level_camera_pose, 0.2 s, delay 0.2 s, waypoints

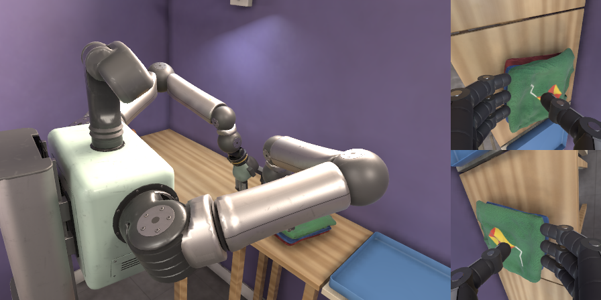R 249 638 885, 37 85 38, -69 52 -51, 36, tips 0 -28 145, 23 26 147, 0 26 147, -23 26 147. L 152 639 1034, 48 86 19, 74 -51 44, 36, tips 0 28 145, 23 -27 146, 0 -27 147, -23 -26 146. Base. Camera 788, 3 43 90, 100 -6 0
R562659471537585538431552449036t500500500i500500500m500500500r500500500 L538660509548586519574449544036t500500500i500500500m500500500r500500500 B500500500

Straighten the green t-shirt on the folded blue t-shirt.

R576660487538579549447561442030t500505499i500497499m500498500r500496500 L558661515558580516575440527031t500495500i500501500m500502500r500502500 B500501500
